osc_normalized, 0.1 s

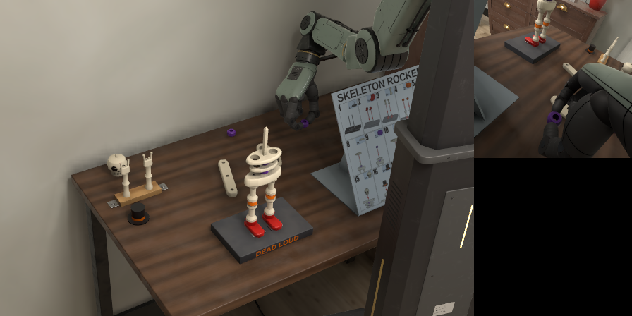R 427 93 74, -27 -13 -95, -48 88 2, 8, tips 23 36 129, 24 73 131, 8 53 79, -13 50 70. Base. Camera -1129 777 1216, 76 -25 -60, -28 -96 3

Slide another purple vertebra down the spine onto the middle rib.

[-0.027, 0.116, 0.091, 0.022, -0.007, -0.043, 1.00, 0.000, 0.000, 0.000, 0.000, 0.000, 0.000, 0.000, -0.001, -0.011, 0.000, 0.000, 0.000, 0.000, 0.000, 0.000]
